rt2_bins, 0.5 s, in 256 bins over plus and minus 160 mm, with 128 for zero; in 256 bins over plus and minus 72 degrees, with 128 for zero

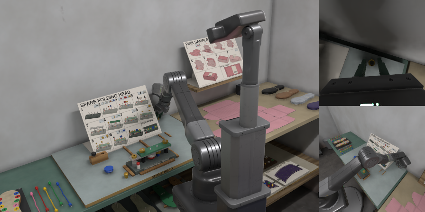R 852 -85 833, 36 23 -91, 55 -84 0, 33. Base. Camera -876 551 1699, 86 -33 -39, -38 -92 -7

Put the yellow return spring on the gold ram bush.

0 128 128 128 128 128 128 223 128 128 128
